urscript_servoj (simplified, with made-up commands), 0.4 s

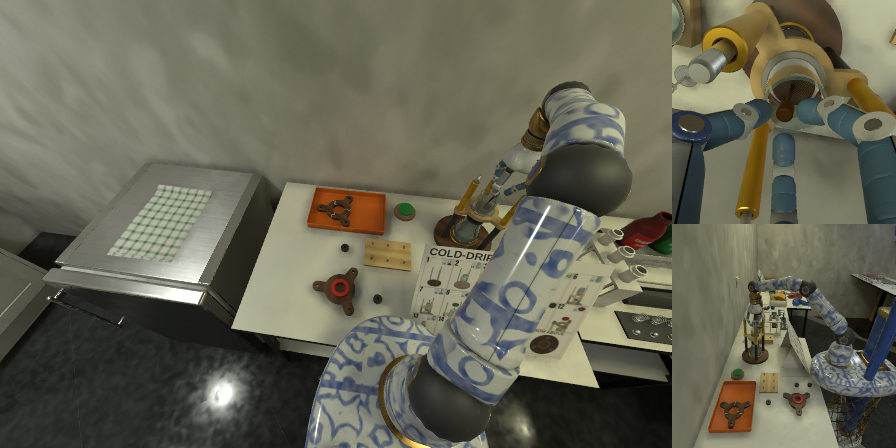R joints 25 41 2 62 -1 77 -95, 583 -231 262, 0 0 -100, 30 95 0, 22, tips 0 -19 147, 17 10 147, -17 9 146. Torso joints 579. Base. Head 8 53. Camera 13 161 775, 59 8 -80, 14 -99 0
servoj([0.4391, 0.7104, 0.0414, 1.0877, -0.0261, 1.3394, -1.6643])
rq_move(215)
set_thumb([0.000, -0.019, 0.147])
set_index([0.017, 0.010, 0.147])
set_middle([-0.017, 0.009, 0.146])
set_torso([0.579])
set_base([0.000, 0.000, 0.0000])
set_head([0.1398, 0.9273])

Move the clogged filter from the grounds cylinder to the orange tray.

servoj([0.4394, 0.7172, 0.0419, 1.1197, -0.0271, 1.2998, -1.6631])
rq_move(214)
set_index([0.017, 0.009, 0.147])
set_middle([-0.017, 0.010, 0.147])
